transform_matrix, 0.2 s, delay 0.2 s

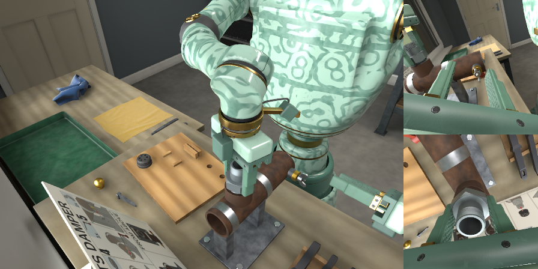R 533 87 204, 1 0 -100, 32 95 0, 48. L 392 230 175, -5 -100 0, -83 4 -55, 47. Base. Camera 846 306 609, -56 -55 -62, -67 74 -5
right matrix: -0.949 0.316 0.008 0.533 0.316 0.949 0.000 0.087 -0.007 0.003 -1.000 0.204; gripper: 0.048
left matrix: -0.552 -0.832 -0.051 0.392 0.032 0.040 -0.999 0.230 0.833 -0.553 0.005 0.175; gripper: 0.047
base: 0.000 0.000 0.000

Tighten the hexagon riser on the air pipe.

right matrix: -0.333 0.943 0.000 0.533 0.943 0.333 0.005 0.088 0.005 0.002 -1.000 0.203; gripper: 0.037
left matrix: -0.552 -0.832 -0.051 0.393 0.032 0.040 -0.999 0.230 0.833 -0.553 0.005 0.175
base: 0.000 0.000 0.001
